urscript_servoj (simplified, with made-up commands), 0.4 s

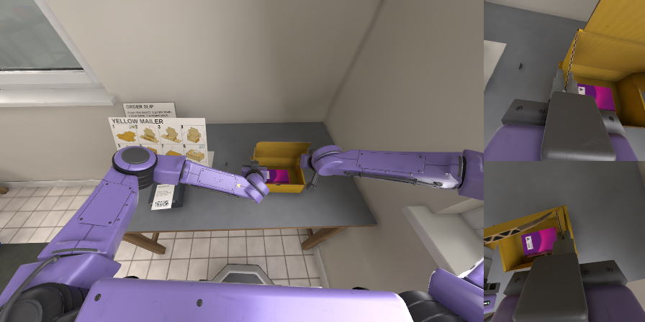R joints 125 53 38 121 -109 -58 101, 543 -244 162, 58 -3 -81, -7 -100 -1, 2. L joints 84 12 68 101 -134 -95 139, 559 -33 130, 87 -2 -49, -2 -100 1, 6. Torso joints 765. Base. Camera 125 2 695, 62 2 -78, 4 -100 0
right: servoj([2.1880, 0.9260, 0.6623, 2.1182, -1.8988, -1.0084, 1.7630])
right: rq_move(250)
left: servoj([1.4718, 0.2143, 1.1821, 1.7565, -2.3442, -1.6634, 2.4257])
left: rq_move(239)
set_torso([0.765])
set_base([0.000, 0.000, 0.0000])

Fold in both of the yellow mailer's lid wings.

right: servoj([2.1522, 0.9814, 0.6366, 2.1931, -2.1363, -1.0195, 1.8672])
right: rq_move(255)
left: servoj([1.4437, 0.2157, 1.1143, 1.7729, -2.4856, -1.6922, 2.4931])
left: rq_move(255)
set_base([0.000, 0.000, 0.0003])
